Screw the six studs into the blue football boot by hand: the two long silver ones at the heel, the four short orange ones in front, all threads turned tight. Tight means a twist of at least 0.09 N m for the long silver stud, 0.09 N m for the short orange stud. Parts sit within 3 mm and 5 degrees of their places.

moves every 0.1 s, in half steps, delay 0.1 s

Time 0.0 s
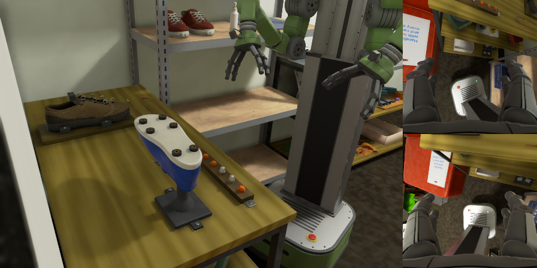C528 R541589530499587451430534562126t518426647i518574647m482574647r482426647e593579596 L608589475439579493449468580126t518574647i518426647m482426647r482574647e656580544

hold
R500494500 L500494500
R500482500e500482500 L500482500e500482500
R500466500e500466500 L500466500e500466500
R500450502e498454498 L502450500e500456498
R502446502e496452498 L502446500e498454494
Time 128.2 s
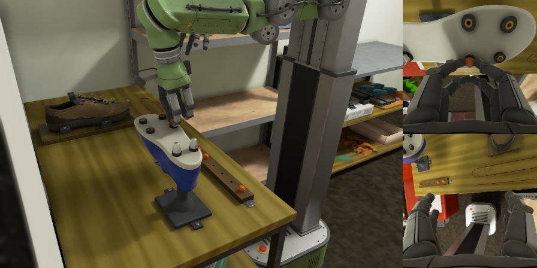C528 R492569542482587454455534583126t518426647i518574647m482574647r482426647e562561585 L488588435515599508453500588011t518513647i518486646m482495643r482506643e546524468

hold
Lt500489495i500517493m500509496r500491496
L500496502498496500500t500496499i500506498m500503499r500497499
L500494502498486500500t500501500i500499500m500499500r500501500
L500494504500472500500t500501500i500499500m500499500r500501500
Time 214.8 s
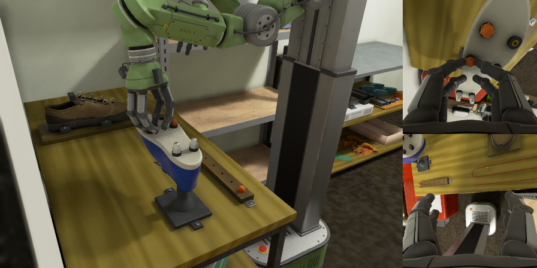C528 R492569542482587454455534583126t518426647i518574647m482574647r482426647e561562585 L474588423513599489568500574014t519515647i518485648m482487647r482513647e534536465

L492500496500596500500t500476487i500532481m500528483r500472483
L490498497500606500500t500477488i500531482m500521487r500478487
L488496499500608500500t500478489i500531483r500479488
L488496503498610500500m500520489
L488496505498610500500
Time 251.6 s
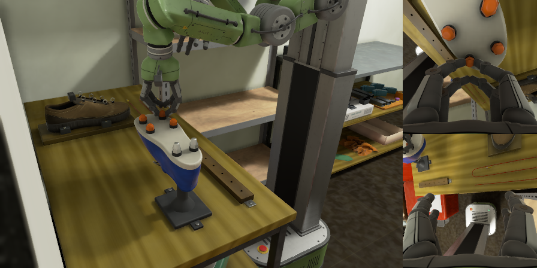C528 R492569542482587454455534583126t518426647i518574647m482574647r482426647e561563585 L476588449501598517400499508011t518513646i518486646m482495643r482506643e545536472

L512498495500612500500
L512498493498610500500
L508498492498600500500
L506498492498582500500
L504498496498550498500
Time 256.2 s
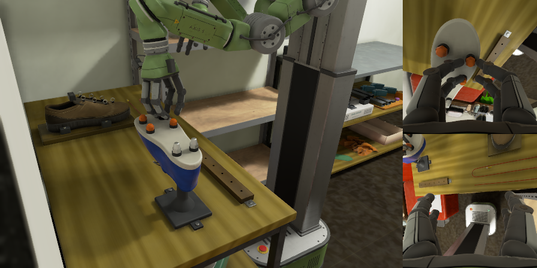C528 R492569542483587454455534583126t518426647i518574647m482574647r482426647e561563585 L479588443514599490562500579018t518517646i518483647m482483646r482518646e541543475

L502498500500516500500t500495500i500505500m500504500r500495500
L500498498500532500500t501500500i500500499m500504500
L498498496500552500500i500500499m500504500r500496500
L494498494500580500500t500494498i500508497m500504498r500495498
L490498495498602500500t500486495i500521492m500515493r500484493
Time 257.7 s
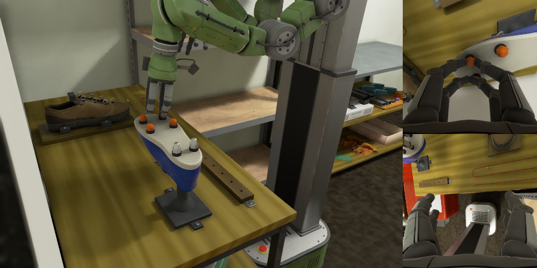C528 R492569542482587454455534583126t518426647i518574647m482574647r482426647e561563585 L472588445483598498511500401011t519514646i518487646m482495643r482505643e551548476

L503498514498618500500
L507498514498618500500
L509498512498616500500
L511498509500616500500
L512498507500616498500
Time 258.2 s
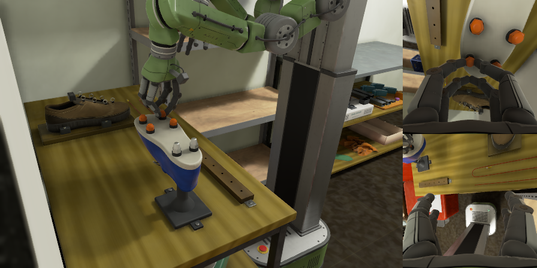C528 R492569542482587454455534583126t518426647i518574647m482574647r482426647e561563585 L473588449489598514420499440011t519513646i518486646m482495643r482505643e549543473

L514498505498618498500
L514498503498618500500
L514498501498614500500
L512498499500592500500
L508498498500564500500
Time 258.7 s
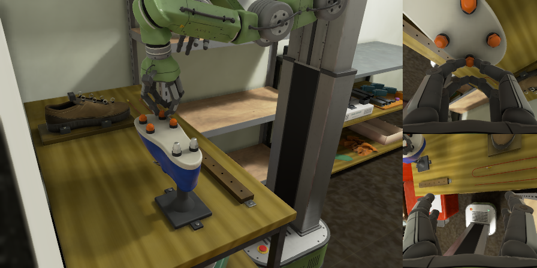C528 R492569542482587454455534583126t518426647i518574647m482574647r482426647e561563585 L477588449506599516407499537011t519513646i518486646m482495643r482505643e544534472

L504498500500536500500
Re498502500 Le496486500
Li500534481m500521488
hold
L504498506t499484493i501527487m500517491r500483491
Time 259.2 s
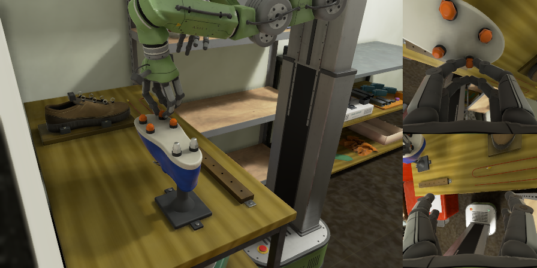C528 R491569542483587455455534583126t518426647i518574647m482574647r482426647e561563585 L478588448509599515417499556010t520512646i518486646m482495643r482505643e543530472

Lt500495498i500510497m500506498r500494498
Lt500501500i500499500m500499500r500501500
L502498506i500499500m500499500
Lt500501499i500499499m500499499r500501499
Lt500502499i500499499m500498499r500502499
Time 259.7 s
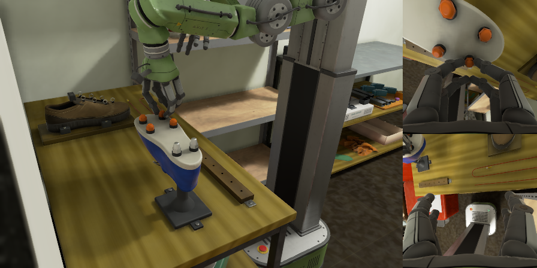C528 R492569542482587455455534583126t518426647i518574647m482574647r482426647e561563585 L478588449509599515418499557015t520514646i518482647m482493644r482507644e543530472

Lt499506500i500496499m500493501r500507501
Lt499512501i500490500m500485503r500515503
Lt499515501i500484500m500480503r500521503
Lt499517500i500483500m500478502r500523502
Li500489500m500483501r500517501
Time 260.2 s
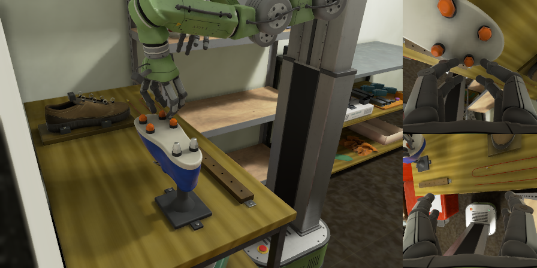C528 R492569542483587454455534583126t518426647i518574647m482574647r482426647e561563585 L478588449509598515417499556042t519528647i518470647m482476646r482524646e542530472

Lt500507500
Lr500505500
hold
Lm500499500
L502494500
L502490500
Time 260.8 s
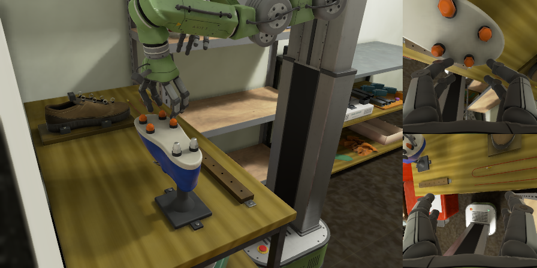C528 R492569542483587454455534583126t518426647i518574647m482574647r482426647e561563585 L478588449509598515417499556060t519538647i518462647m482463646r482538647e542530472

L502484502
L504480502498500500500
L504470502494498508500
L506460504489498521500
L514454507484498529500
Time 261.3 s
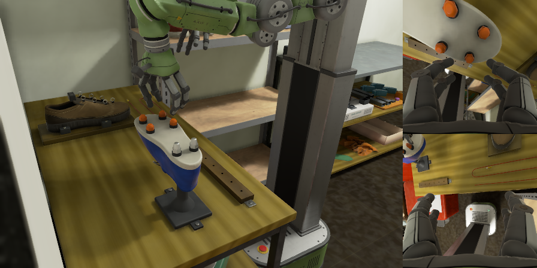C528 R491569542483587454455534583126t518426647i518574647m482574647r482426647e561563585 L478584449507599513417498556060t519538647i518462647m482463646r482538647e544529472

L523452511482498533500
L531456514482496533500
L539462518482496533500
L545474520482498533500
L549484521482498535500
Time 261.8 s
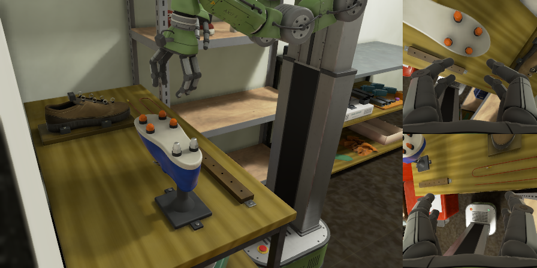C528 R492569542483587454455534583126t518426647i518574647m482574647r482426647e561563585 L483572451478598497418483555060t519538647i518462647m482463646r482538647e563539482

L549494521482496535500
L545496520482496533500
L535500514484498529500
L523500511487498523500
hold
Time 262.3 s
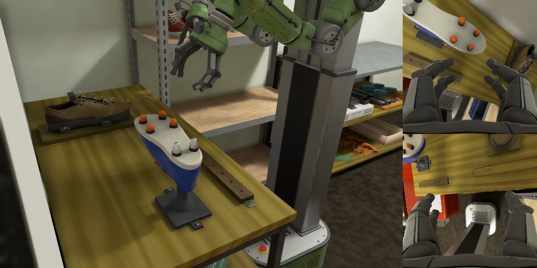C528 R492569542483587454455534583126t518426647i518574647m482574647r482426647e561563585 L493570455451585481424469557060t519538647i518462647m482463646r482538647e588551493

L502500502498500504500
hold
hold
hold
hold
